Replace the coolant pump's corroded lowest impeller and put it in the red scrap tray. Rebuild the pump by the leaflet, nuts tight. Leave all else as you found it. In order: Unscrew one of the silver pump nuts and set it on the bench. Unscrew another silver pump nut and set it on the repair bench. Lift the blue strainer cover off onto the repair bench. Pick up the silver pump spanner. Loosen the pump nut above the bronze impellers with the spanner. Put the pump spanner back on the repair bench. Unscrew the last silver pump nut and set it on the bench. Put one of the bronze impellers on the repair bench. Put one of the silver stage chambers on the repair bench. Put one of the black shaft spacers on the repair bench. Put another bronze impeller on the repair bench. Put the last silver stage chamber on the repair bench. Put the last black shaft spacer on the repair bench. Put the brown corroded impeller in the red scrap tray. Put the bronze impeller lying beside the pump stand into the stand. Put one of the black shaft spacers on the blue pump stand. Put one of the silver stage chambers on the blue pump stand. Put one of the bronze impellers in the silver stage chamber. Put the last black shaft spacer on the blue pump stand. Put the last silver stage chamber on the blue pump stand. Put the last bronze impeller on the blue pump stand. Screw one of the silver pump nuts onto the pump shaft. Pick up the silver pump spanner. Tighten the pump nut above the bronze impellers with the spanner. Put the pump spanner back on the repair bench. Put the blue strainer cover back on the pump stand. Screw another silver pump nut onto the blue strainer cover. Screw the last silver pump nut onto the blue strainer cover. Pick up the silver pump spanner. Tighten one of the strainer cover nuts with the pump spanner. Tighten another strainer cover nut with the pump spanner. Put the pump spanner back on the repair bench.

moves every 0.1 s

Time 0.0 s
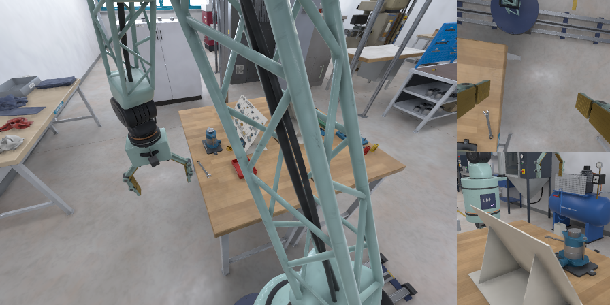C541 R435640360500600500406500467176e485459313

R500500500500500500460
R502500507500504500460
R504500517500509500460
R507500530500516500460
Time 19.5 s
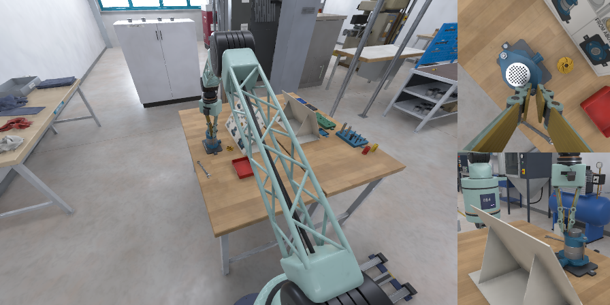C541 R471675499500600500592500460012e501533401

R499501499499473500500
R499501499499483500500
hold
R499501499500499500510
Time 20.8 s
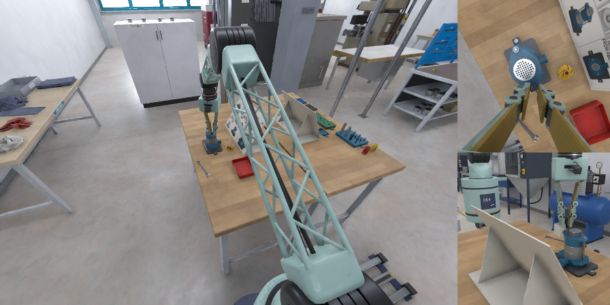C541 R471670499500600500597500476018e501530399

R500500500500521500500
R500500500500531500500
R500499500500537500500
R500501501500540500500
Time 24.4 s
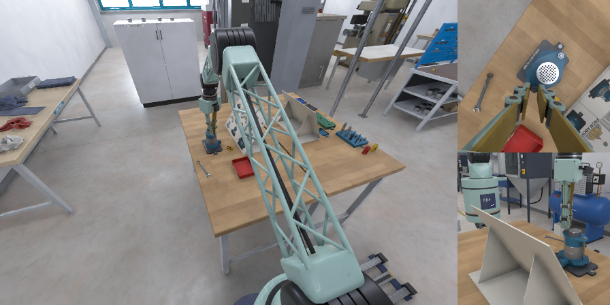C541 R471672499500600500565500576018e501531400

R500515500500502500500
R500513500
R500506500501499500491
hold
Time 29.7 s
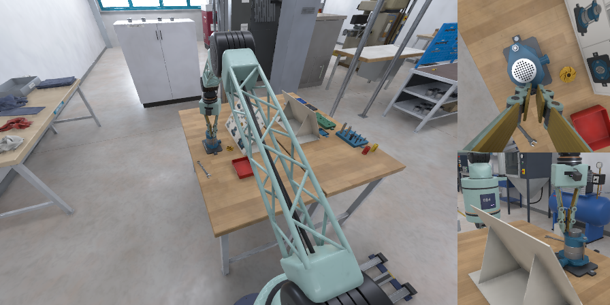C541 R471675499500600500598500481016e501533401

hold
R500500500
hold
hold
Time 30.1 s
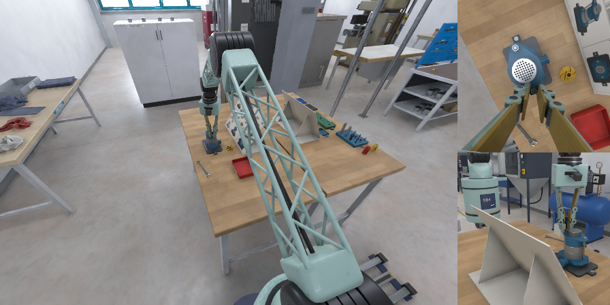C541 R471676499500600500598500481018e501533401

hold
hold
R500491500
R500483500500501500500
R500484500500504500500
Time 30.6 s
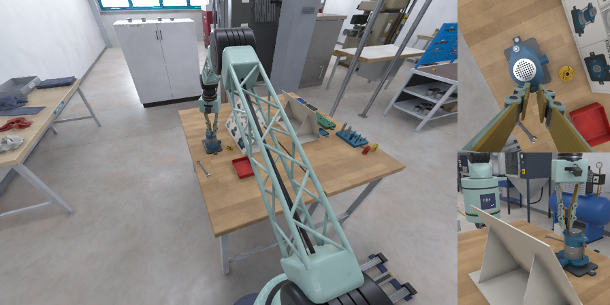C541 R471671499500600500598500479018e501531400

R500494500500510500500
R500500500500521500500
R500500500500531500500
R500500500500537500500
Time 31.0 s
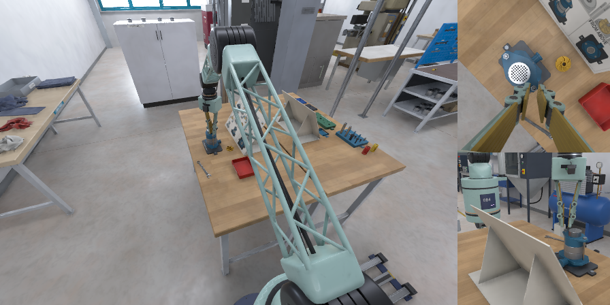C541 R471670499500600500584500446018e501530399

R500501500500540500500
R500500500500540500500
R500499500500540500500
R500501500500540500500
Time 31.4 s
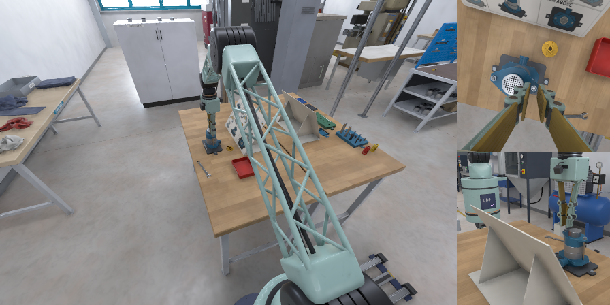C541 R471670499500600500536500407018e501530399

R500500500500540500500
R500500500500540500500
R500500500500540500500
R500500500500540500500
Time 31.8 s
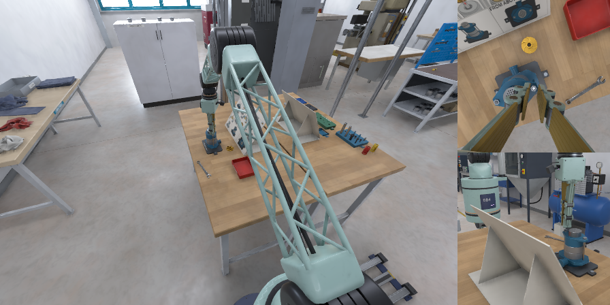C541 R471670499500600500475500403018e501530399

R500500500500540500500
R500500500500540500500
R500500500500540500500
R500500500500540500500
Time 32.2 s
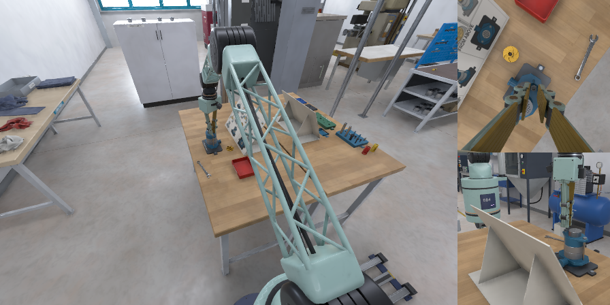C541 R471670499500600500423500436018e501530399

R500500500500540500500
R500500500500539500500
R500500500500540500500
R500500500500540500500
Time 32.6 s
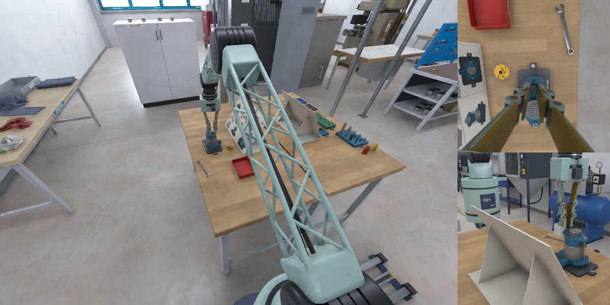C541 R471670499500600500400500492018e501530399

R500500500500540500500
R500500500500540500500
R500501500500540500500
R500500500500540500500
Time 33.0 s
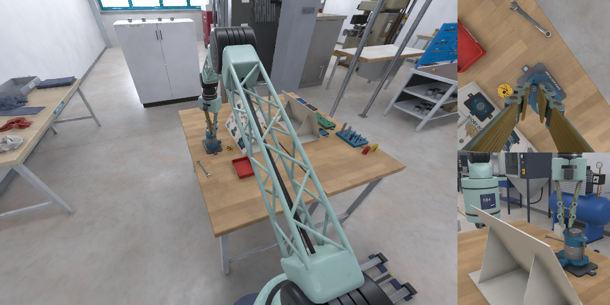C541 R471670499500600500415500552018e501530399

R500500500500540500500
R500500500500540500500
R500500500500540500500
R500500500500540500500
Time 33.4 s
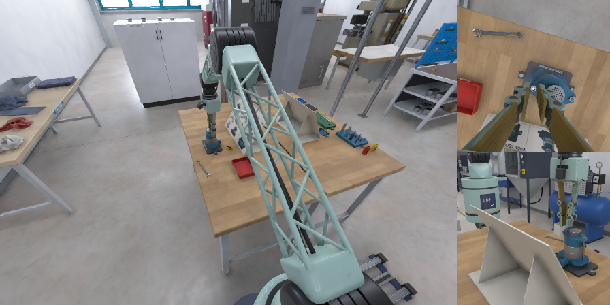C541 R471670499500600500454500589018e501530399

R500500500500540500500
R500500500500540500500
R500500500500540500500
R500500500500540500500
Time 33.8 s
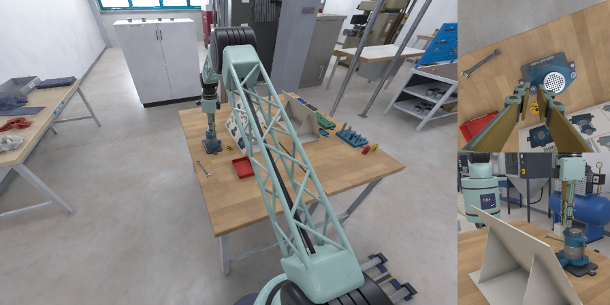C541 R471670499500600500514500599018e501530400

R500500500500538500500
R500500500500535500500
R500502500500526500500
R500504500500515500500
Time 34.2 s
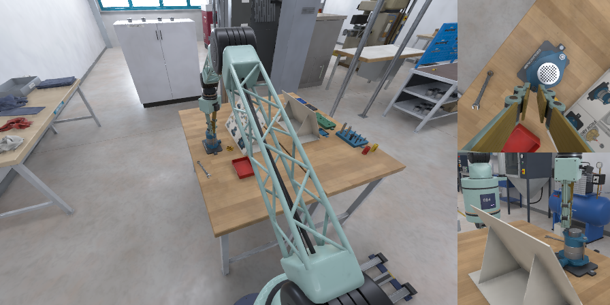C541 R471671499500600500563500578018e501530400

R500509500500507500500
R500514500
R500514500
R500507500501499500491
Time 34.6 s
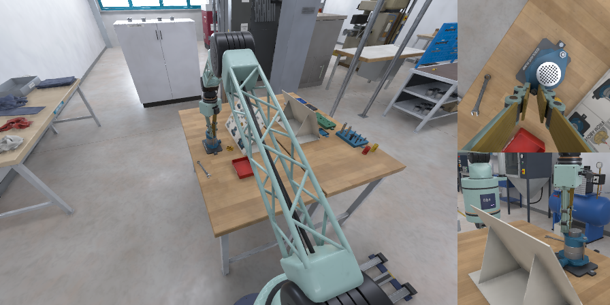C541 R471676499500600500566500575017e501533401

hold
R500500500500500500500
hold
hold
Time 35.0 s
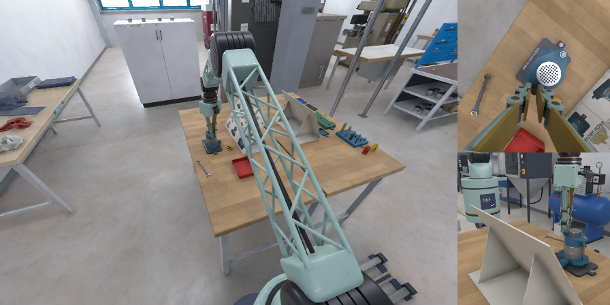C541 R471676499500600500566500575012e501533401

hold
R500499500500491500496
R500499500500481500500
R500499500500471500500
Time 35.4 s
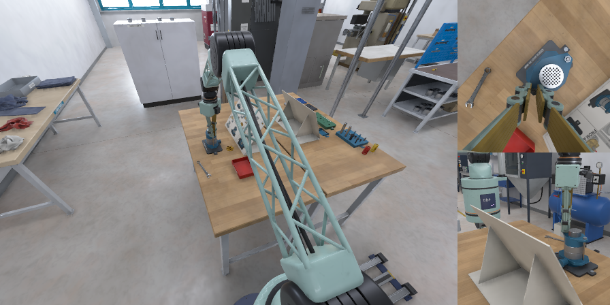C541 R471676499500600500550500587012e501533401

R500499500500464500500
R500499500500461500500
R500499500500461500500
R500499500500461500500
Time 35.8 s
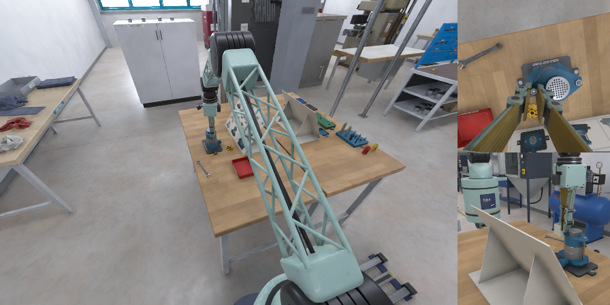C541 R471676499500600500499500600012e501533401

R500499500500461500500
R499499500500460499500
R499499500499460498500
R499499500499460498500
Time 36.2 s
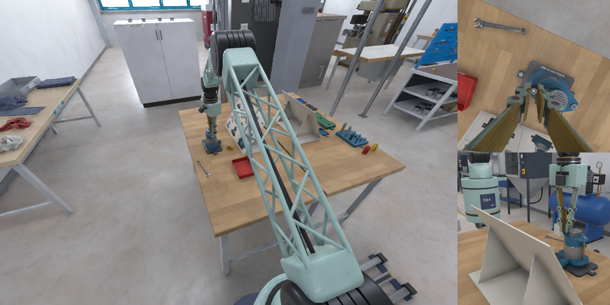C541 R472676499500600500437500578012e501532400

R499499500500460499500
R499499500500461500500
R499500499500461500500
R499500499499462500500
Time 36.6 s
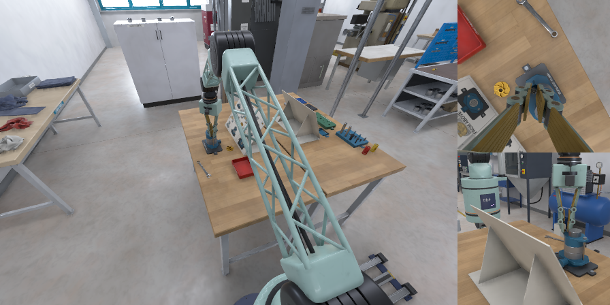C541 R471676499500600500404500528012e501533401

R499500499500461500500
R499500499500461500500
R499500499500462500500
R500500499499461500500
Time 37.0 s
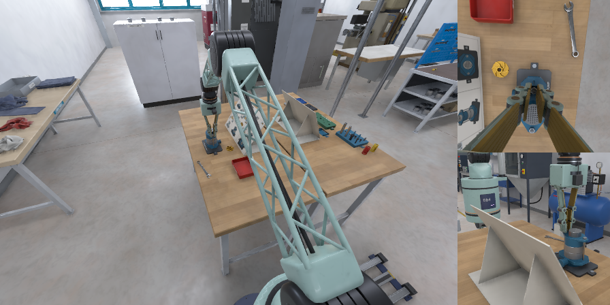C541 R471676499500600500405500469012e501532400

R500500499499461500500
R500500499500461500500
R500500499500461500500
R500500499500461500500
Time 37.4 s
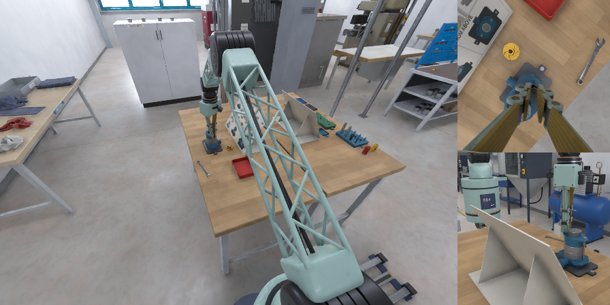C541 R471675499500600500440500420012e501533401

R500500500500462500500
R500500500500462500500
R500500500500461499500
R500500500500461500500
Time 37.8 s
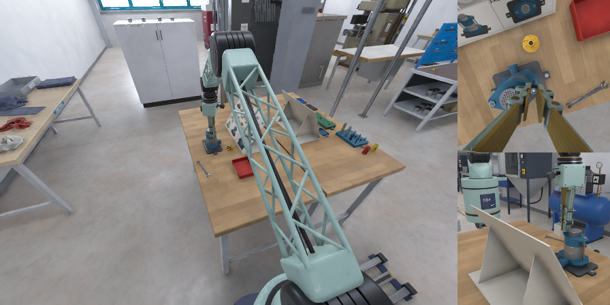C541 R471675499500600500495500400012e501533401

R500500500500461500500
R500500500500461500500
R500500500500460499500
R500500501499460498500
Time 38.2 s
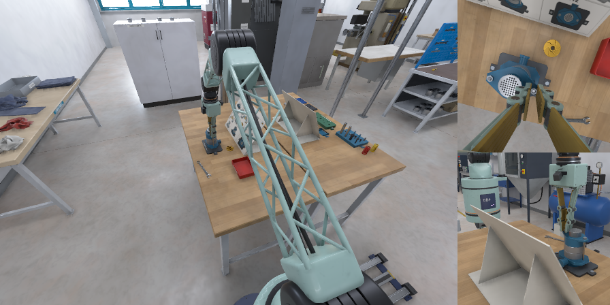C541 R471675499499600500553501415012e501532400

R500500501499461499500
R499500500500461499500
R500500500501460500500
R499500500501464500500
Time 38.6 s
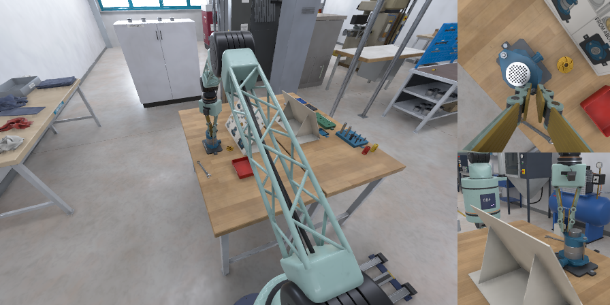C541 R471675499500600500592500460012e501533401

R500500500500473500500
R500500500500483500500
hold
R500500501500499501510
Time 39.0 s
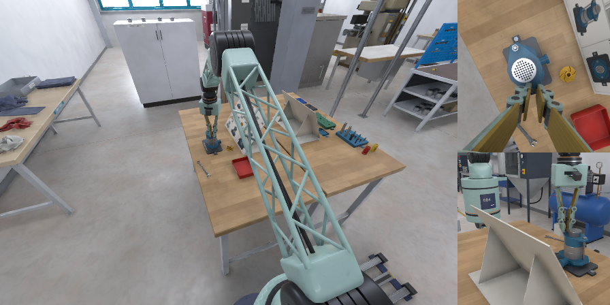C541 R471675499500600500598500480012e501532400

R499500501499500500505
R500500500500500500500
hold
hold
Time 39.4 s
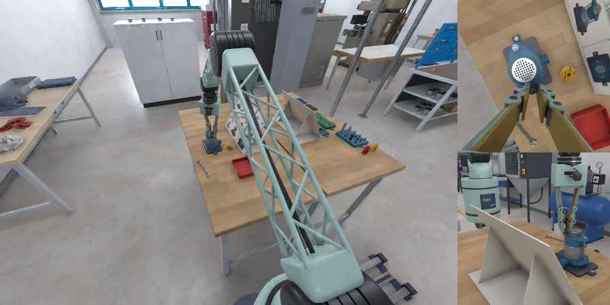C541 R471675499500600500598500481018e501533401

hold
hold
hold
R499491501
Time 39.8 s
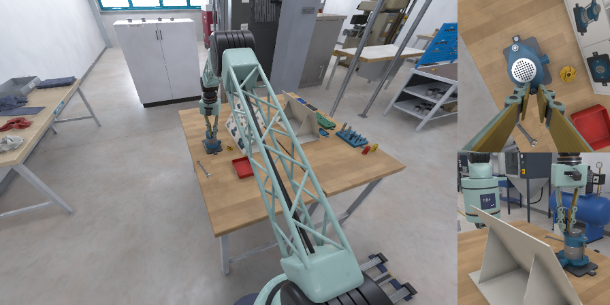C541 R471675499500600500598500481018e501532400

R500484500500501500500
R500485499500505500500
R500494500499510500500
R500500501499521500500
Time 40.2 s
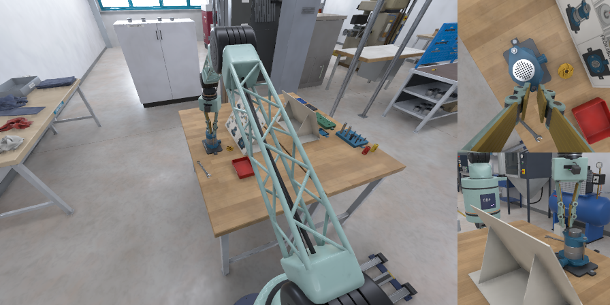C541 R471670499500600500595500469018e501530399

R500500500500532500500
R500500499500537500500
R500500500500539500500
R500500500500540500500
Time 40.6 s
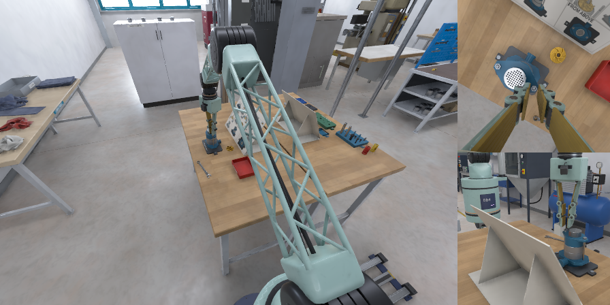C541 R471670499500600500562500422018e501530399

R500500500500540500500
R500500500500540500500
R500500500500540500500
R500500500500539500500
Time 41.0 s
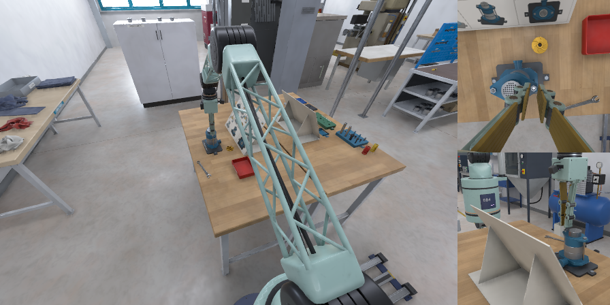C541 R471670499500600500505500400018e501530399

R500500500500540500500
R500500500500540500500
R500500500500540500500
R500500500500539500500
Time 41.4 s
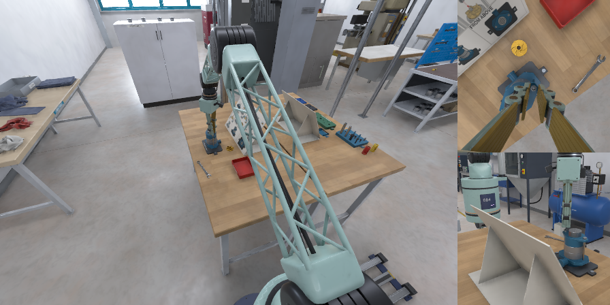C541 R471670499500600500447500416018e501530399

R500500500500539500500
R500500500500540500500
R500500500500540500500
R500500500500539500500
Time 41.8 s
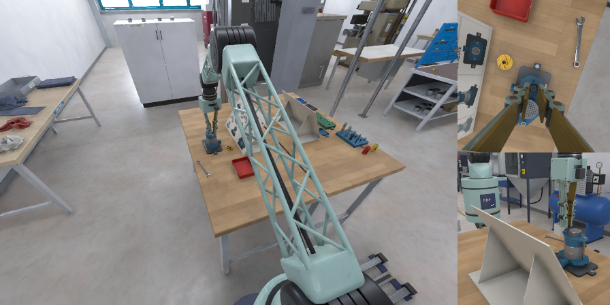C541 R471670499500600500408500462018e501530399

R500499500500540500500
R500500501500540500500
R500501500500540500500
R500500500500540500500
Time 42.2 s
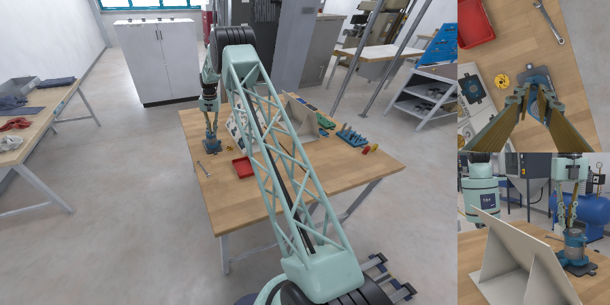C541 R471670499500600500403500523018e501530399

R500500500500540500500
R500501500500539501500
R500501500500539501500
R500499500500540500500
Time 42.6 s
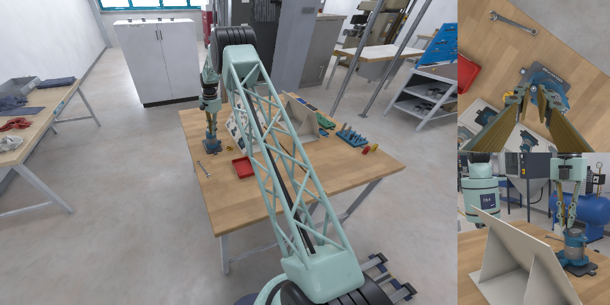C541 R471670499500600500433500575018e501530399

R500500500500540500500
R500500500500540500500
R500500500500540500500
R500500500500539500500
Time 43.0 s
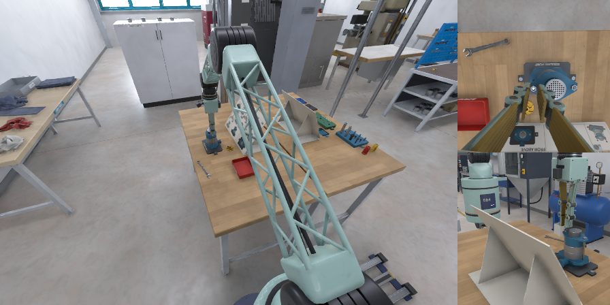C541 R471670499500600500489500599018e501530399

R500500500500540500500
R500500500500540500500
R500500500500538500500
R500500500500535500500
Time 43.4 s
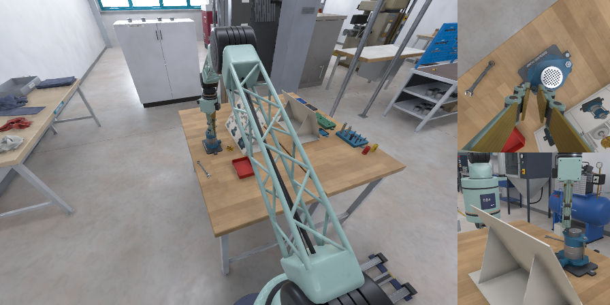C541 R471670499500600500547500588018e501530399

R500501500500527500500
R500503500500517500500
R500508500500508500500
R500514500
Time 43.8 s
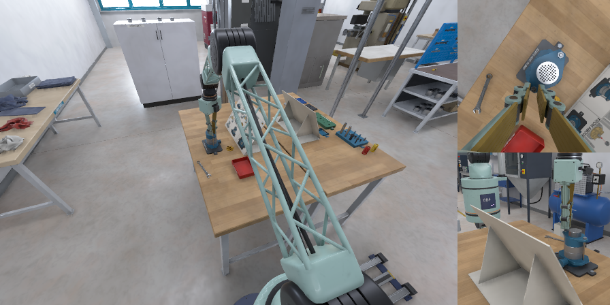C541 R471672499500600500566500575018e501531400

R500514500
R500506500500499500491
hold
hold
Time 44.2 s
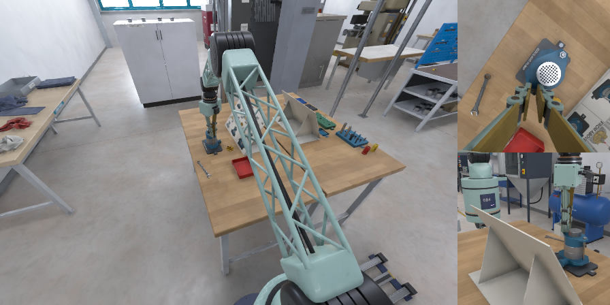C541 R471675499500600500566500575013e501533401

hold
hold
R500499500500500500495
R500499500500500500504
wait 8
R500498500500492500500
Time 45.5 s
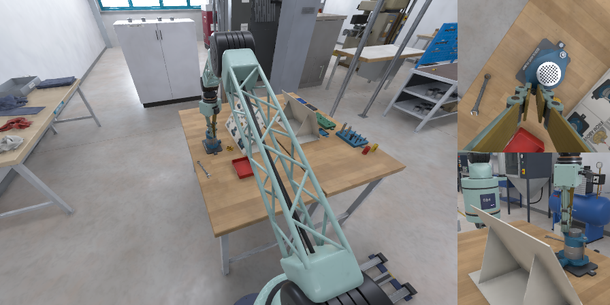C541 R471675499500600500564500577012e501533401

R500498500500481500500
R500498500500471500500
R500498500500464500500
R500498500500461500500
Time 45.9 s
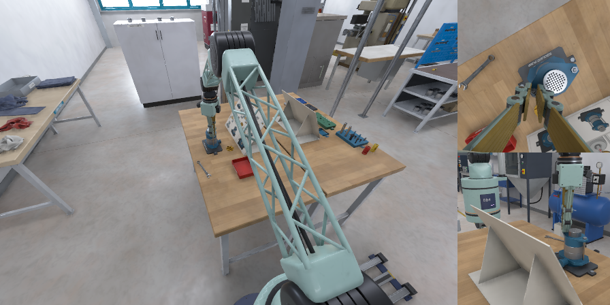C541 R471675499500600500522500598012e501533401

R500498500500460500500
R500498500500460500500
R500498500500460500500
R500498500500459500500
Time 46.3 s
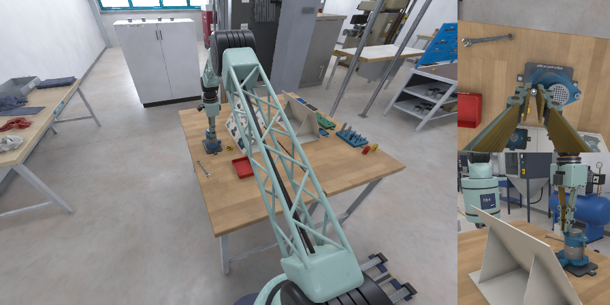C541 R471675499499600500461499592012e501532400

R500498500500459499500
R500498501500459499500
R500498501500459499500
R500499501500460500500
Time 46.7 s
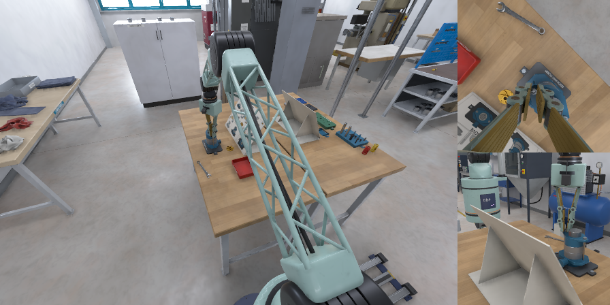C541 R471675499500600500414500551012e501533401

R500499500500460500500
R500499500500459500500
R499499500500459500500
R500499501500460500500
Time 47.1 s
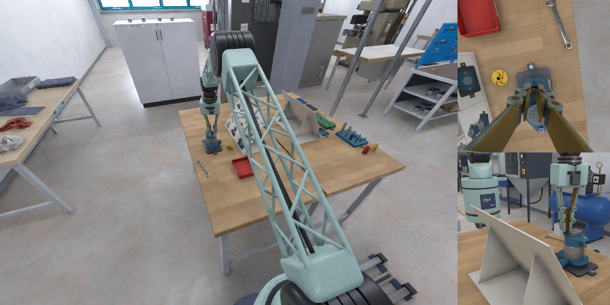C541 R471675499500600500400500491012e501533401

R500499501500460500500
R500499501501460501500
R499499500501460501500
R499499500500460500500
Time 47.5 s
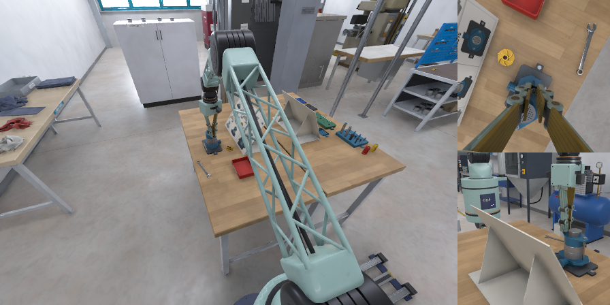C541 R471675499500600500424500435012e501532400

R499499501500459499500
R499499501500459500500
R499499500501460501500
R499499500500460501500
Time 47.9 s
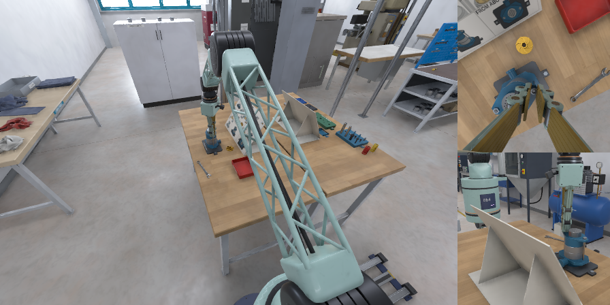C541 R471675499500600500477500403012e501533401

R499499500500460500500
R499499500500459500500
R499499500501460500500
R499499500500461500500
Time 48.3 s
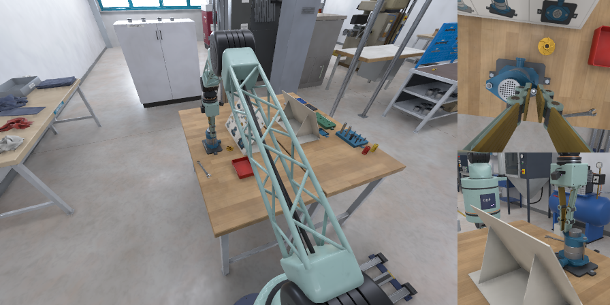C541 R471675499500600501538501407012e501532400

R499499500499468500500
R499499500499478500500
R499501500500488500500
hold
